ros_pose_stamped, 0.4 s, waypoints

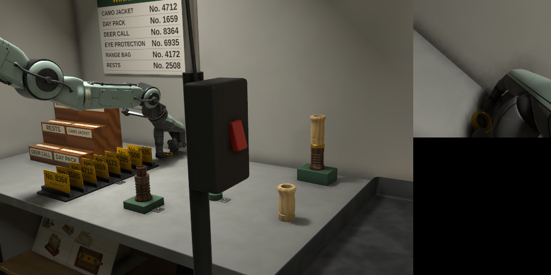R 804 -298 798, 1 0 -100, 98 -21 1, 19, tips 22 30 129, 23 82 130, 8 53 89, -13 49 80. Base. Camera -516 -881 1195, 92 31 -23, 31 -95 -4
pose: {position: {x: 0.8041, y: -0.2976, z: 0.7981}, orientation: {x: 0.779, y: 0.628, z: 0.004, w: 0.002}}
gripper: {position: 0.0188}
thumb: {thumb_x: 0.0221, thumb_y: 0.0297, thumb_z: 0.1291}
index: {index_x: 0.0227, index_y: 0.0823, index_z: 0.1305}
middle: {middle_x: 0.0079, middle_y: 0.0528, middle_z: 0.0894}
ring: {ring_x: -0.0132, ring_y: 0.0485, ring_z: 0.0799}
base: {forward: 0.0000, left: 0.0000, turn_left: 0.000}

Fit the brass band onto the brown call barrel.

pose: {position: {x: 0.8024, y: -0.2971, z: 0.7950}, orientation: {x: 0.779, y: 0.628, z: -0.004, w: 0.000}}
gripper: {position: 0.0151}
thumb: {thumb_x: 0.0221, thumb_y: 0.0320, thumb_z: 0.1277}
index: {index_x: 0.0228, index_y: 0.0785, index_z: 0.1295}
middle: {middle_x: 0.0079, middle_y: 0.0528, middle_z: 0.0854}
ring: {ring_x: -0.0132, ring_y: 0.0485, ring_z: 0.0759}
base: {forward: 0.0001, left: 0.0000, turn_left: 0.000}
